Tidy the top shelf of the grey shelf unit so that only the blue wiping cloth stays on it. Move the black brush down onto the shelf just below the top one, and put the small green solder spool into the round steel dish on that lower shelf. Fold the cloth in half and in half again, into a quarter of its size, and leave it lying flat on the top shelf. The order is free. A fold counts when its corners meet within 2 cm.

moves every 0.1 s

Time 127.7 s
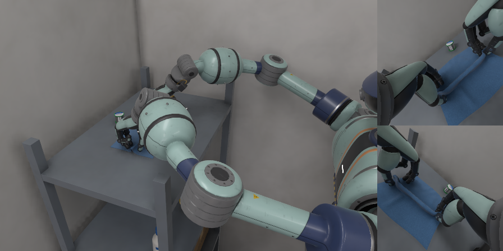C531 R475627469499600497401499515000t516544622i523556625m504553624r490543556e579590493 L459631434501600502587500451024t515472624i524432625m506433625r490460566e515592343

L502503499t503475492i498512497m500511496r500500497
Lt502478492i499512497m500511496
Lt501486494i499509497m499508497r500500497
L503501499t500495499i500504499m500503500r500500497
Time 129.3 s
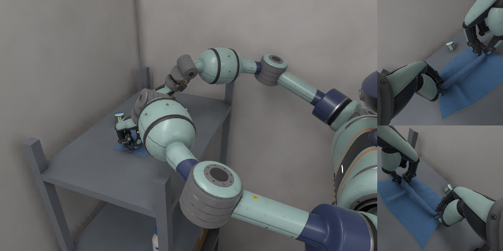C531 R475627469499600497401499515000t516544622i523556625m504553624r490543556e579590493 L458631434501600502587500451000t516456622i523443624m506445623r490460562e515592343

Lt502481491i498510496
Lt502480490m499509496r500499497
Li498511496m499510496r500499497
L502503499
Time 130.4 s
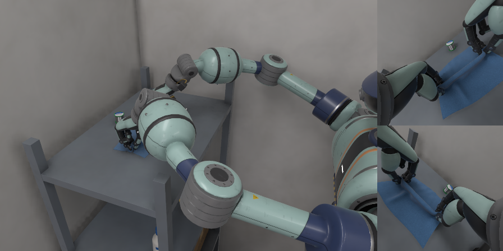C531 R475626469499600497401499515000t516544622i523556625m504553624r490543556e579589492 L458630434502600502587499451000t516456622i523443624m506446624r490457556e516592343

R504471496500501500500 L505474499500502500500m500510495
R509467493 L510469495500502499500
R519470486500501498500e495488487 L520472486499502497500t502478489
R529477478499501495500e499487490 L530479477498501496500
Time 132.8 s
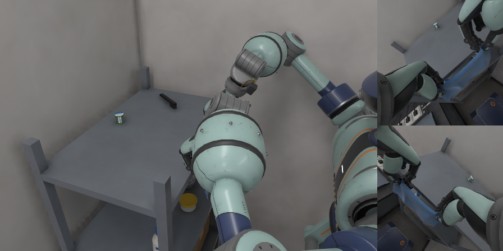C531 R527614426520598493404521516000t516544622i523556625m504553624r490543556e591571492 L511621392520598491583479449000t516456622i524444625m507446624r490457556e523584299

hold
R501499499
hold
hold
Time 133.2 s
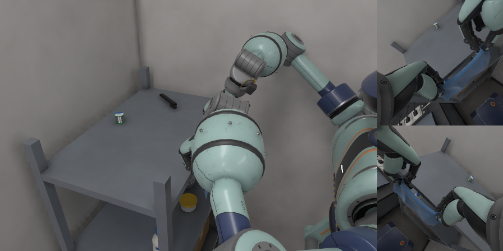C531 R526614427520598493404521516000t516544622i523556625m504553624r490543556e591571492 L510621392520598491583478449000t516456622i524444625m507446624r490457556e523584299

hold
hold
hold
hold
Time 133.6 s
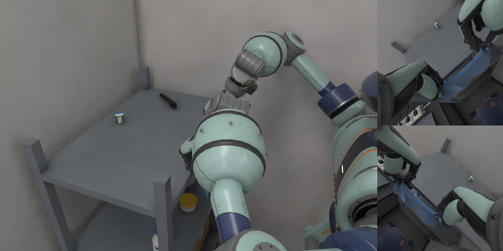C531 R526614426520598493404521516000t516544622i523556625m504553624r490543556e591571492 L511621392520598491583478449000t516456622i524444625m507446624r490457556e523584299

hold
hold
R502501499 L502501499
R501510499 L502508499
R499519499501500501500 L500514499
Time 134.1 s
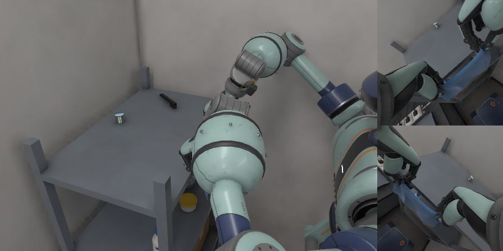C531 R526616426520598493404521516000t516544622i523556625m504553624r490543556e591571492 L511622392520598491583479449000t516456622i524444625m507446624r490457556e523585299

R489521503501500503500 L490514503501500502500
R478517508501500505500 L480510506503500504500
R472512511501500506500 L475506509504500505500e494506509
R471508512501500507500 L473503509504500506500e494506510
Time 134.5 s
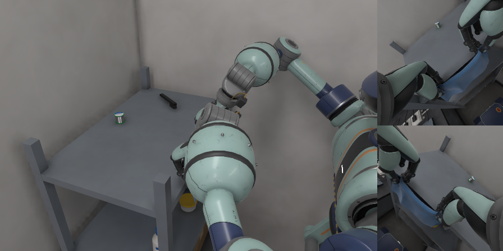C531 R518624429514599495403515517000t516544622i523556625m504553624r490543556e588576493 L503627394515599494584484448000t516456622i524444625m507446624r490457556e522588300

R470506511501500508500 L474501510504500507500
R470506511501500508500e487513496 L475500510504500507500
R470506511501500508500e487512495 L474500510504500507500
R470505511501500507500e487513495 L474500509504500506500
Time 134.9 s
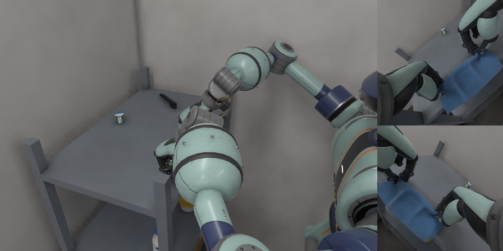C531 R504627435503600497401504517000t516545622i523556625m504553624r490543556e585579492 L491628399506600500585495448000t516456622i524444625m507446624r490457556e521590302

R471505511501500505500e484515493 L475501509502500504500
R473503510e483514491 L476501509501500502500
R478502508e483512490 L479500509
R483501506 L484500508
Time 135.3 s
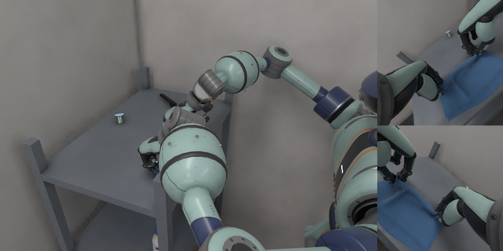C531 R492629439499600498401500517000t516545622i523556625m504553624r490543556e581582490 L480628403503600501585499447000t516456622i524444625m507446624r490457556e519591306

R491500503 L492499504
hold
L502498499
R503498499
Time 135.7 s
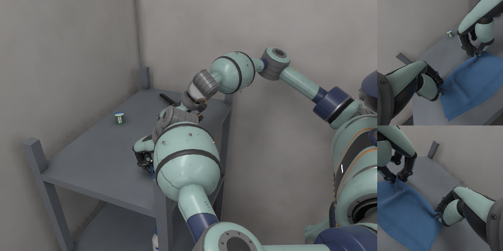C531 R489629440499600498401500517000t516545622i523556625m504553624r490543556e580583490 L477628404502600501585499447000t516456622i524444625m507446624r490457556e518591308

hold
hold
hold
hold
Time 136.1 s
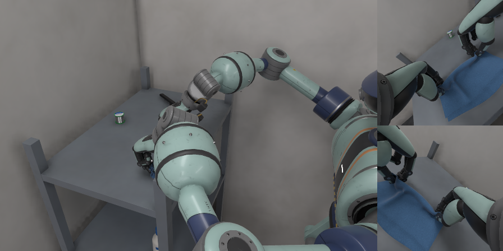C531 R489629440499600498401499517000t516545622i523556625m504553624r490543556e580583490 L477628404502600502585499447000t516456622i524444625m507446624r490457556e518591307

hold
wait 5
Rt501514494i499490496m501494496r500499501 Lt501484493i498508497m499506497r500501502
Rt500499499i500500498m502503499r500498505 Lt500500499i499499499m499497500r500501505
Rt499486502i500508500m501511501r500496507 Lt499514502i500492500m500489501r500502509
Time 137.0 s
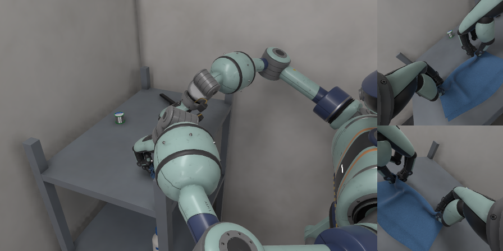C531 R489629440499600498401499517000t517545622i524557625m506555624r490542558e580583490 L477628404502600502585499447000t516456622i523443625m506445624r490458558e518591307

Rt498482503i500510501m501512502r500498508 Lt499517502i501490500m500488501r500502508
Rt499484503m500510502 Lt499515502i501492501m500491501
Rt500493501m500504500 Lt500506501
Rt500499500
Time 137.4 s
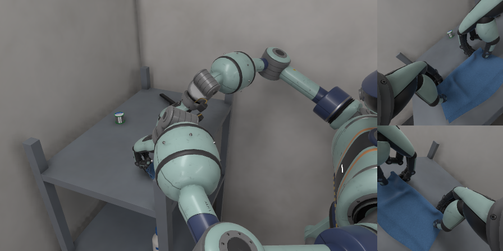C531 R489629440499600498401499517025t515527625i524567626m506567625r490540566e580583490 L477628404502600502585499447024t515473624i524434625m506433625r490460566e518591307

hold
R499495500 L497497501
R496489502 L492493503
R495484502 L490488504
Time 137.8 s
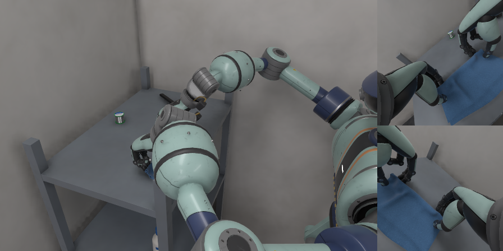C531 R488627441499600498401499517024t515527624i524567626m506567625r490540566e579582489 L475627405502600502585499447025t515473625i524433625m506433625r490460566e518591309

R496481502 L491482503
R499481500 L494480502
R502484499 L498482501
R503490499 L501489500
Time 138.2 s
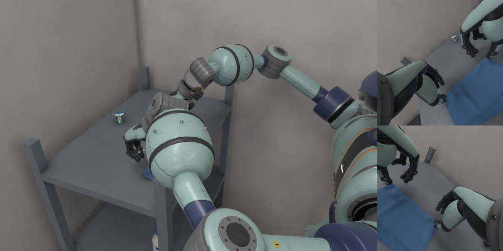C531 R486620441499600498401499517024t515527624i524567626m506567625r490540566e579580487 L472620406503600502585499447025t515473625i524433625m506433625r490460566e518588312

hold
R502499499 L501498499
hold
Rt500499500
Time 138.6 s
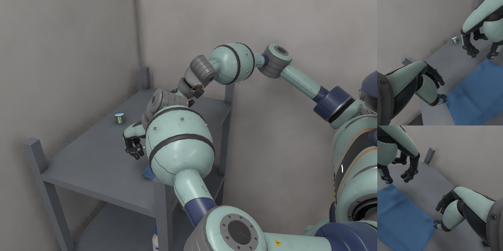C531 R487619441499600498401499517024t515527624i524567626m506567625r490540566e579580487 L471619406502600502585499447025t515473625i524433625m506433625r490460566e518588312

R503499497500497500500t500496500i500504499m500504500 L501494496500499501500t500504500i500496500m500497500
R503499494500494500500t500494500i500505499m500505500 L500486491500497501500t500507500i500493500m500493500
R504499490500489500500i500504500 L499476484500496502500t500510500i500490500m500490500
R504499486500485500500t500498500 L499470478500495503500t500511500i500490500m500489500
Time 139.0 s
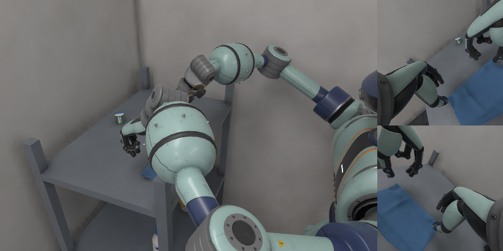C531 R487619439499600498400500508034t515522624i524571625m506571625r490540566e579581488 L470614403501600502587500450038t515479625i524426625m506426625r490460566e519586310

R504500484500482499500e490511495 L498466475500494503500i500493500
R505501483500481499500 L498467476500494502500
R504500483500481500500 L499473480500495502500
R504500484500481500500 L500481486500497502500
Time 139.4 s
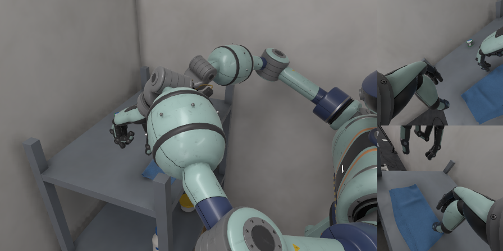C531 R488619434501600498401501484035t515522624i524572626m506572625r490540566e578584488 L469602394497600502590503457053t515487625i524420625m506419625r490460566e522581306

R504500484500481499500 L501490492
R504500485500480499500 L501496497
R504500487500480499500
R503500488499481500500
